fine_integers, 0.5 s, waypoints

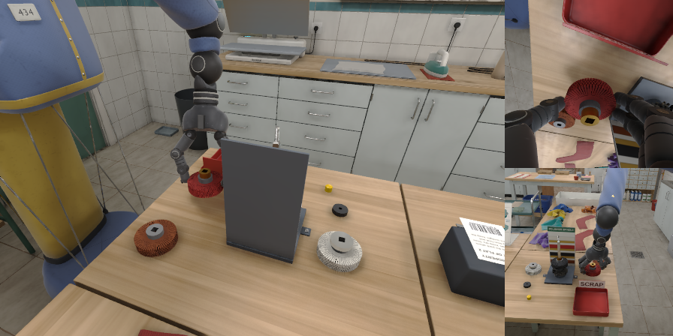R 720 -224 83, 5 -37 -93, 99 15 0, 81, tips 0 -51 176, 15 51 178, -15 53 178. Camera 952 -726 460, -18 82 -54, 97 22 1
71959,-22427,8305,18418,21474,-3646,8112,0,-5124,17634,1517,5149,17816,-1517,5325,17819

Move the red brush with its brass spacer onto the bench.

71494,-22411,2899,18436,21498,-3592,6628,0,-4024,17534,1517,4349,17716,-1517,4325,17719
